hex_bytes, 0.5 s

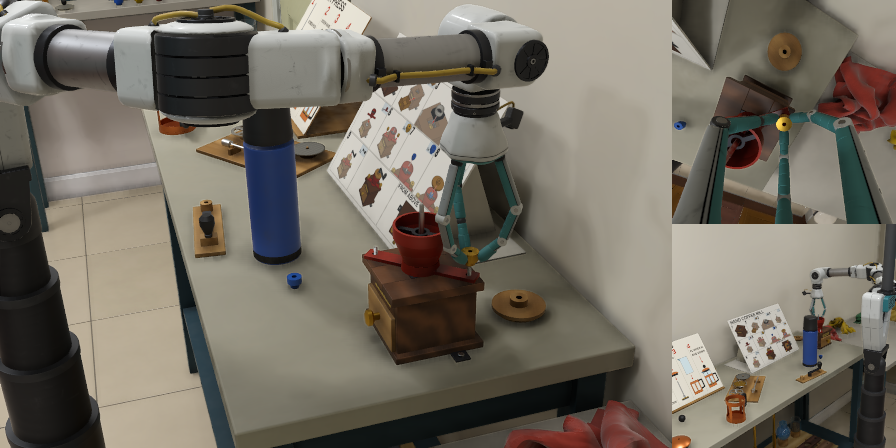R 158 584 1039, 0 100 0, 23 0 -97, 18, tips 0 -15 198, 13 8 198, -13 8 198. Base. Camera 733, -2 46 89, 100 4 0

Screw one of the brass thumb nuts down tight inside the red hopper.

7E67FF83D8027FC76AFBF800800800800800800800800800800800800
